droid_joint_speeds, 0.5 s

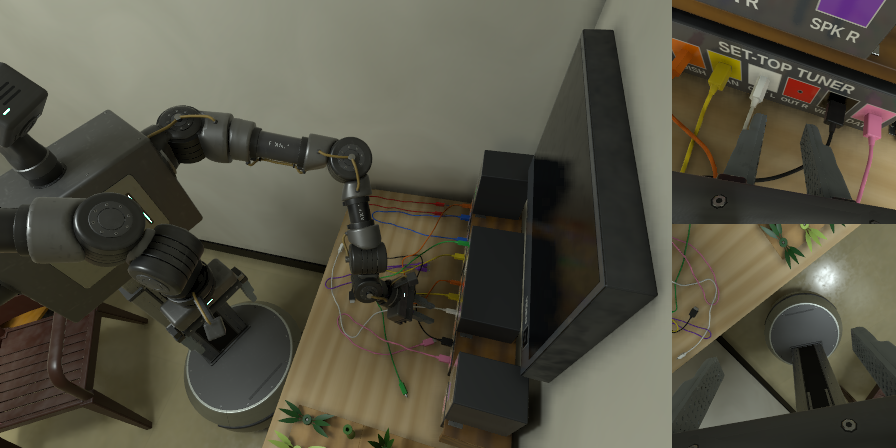R joints 147 -12 -131 96 -28 50 -155, 453 41 468, 0 0 -100, 1 -100 0, 110. L joints 72 40 -114 83 -30 -56 -30, 648 418 85, 66 39 -64, 52 -85 1, 31. Torso joints 855. Base. Camera 835 32 1084, -47 37 -80, 74 66 -13

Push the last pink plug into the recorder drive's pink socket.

[0.00, -0.01, 0.01, 0.00, 0.00, 0.00, 0.01, 0.00, -0.32, -0.52, 0.61, -0.54, -0.73, -0.34, 0.51, 0.72, 0.001, 0.000, 0.000, 0.000]
